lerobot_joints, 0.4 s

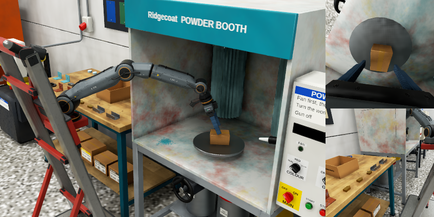R joints 51 55 51 0 50 0, 601 -691 1034, 26 -32 -91, 77 64 -1, 106. Torso joints 668. Camera -923 -1823 1923, 64 67 -38, 72 -69 0
{"j1.pos": 50.5, "j2.pos": 54.6, "j3.pos": 51.3, "j4.pos": -0.4, "j5.pos": 49.7, "j6.pos": -0.3, "grip.pos": 83, "t1.pos": 668.2}

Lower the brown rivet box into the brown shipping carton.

{"j1.pos": 50.7, "j2.pos": 58.7, "j3.pos": 49.7, "j4.pos": 0.2, "j5.pos": 47.3, "j6.pos": -0.7, "grip.pos": 83, "t1.pos": 668.2}
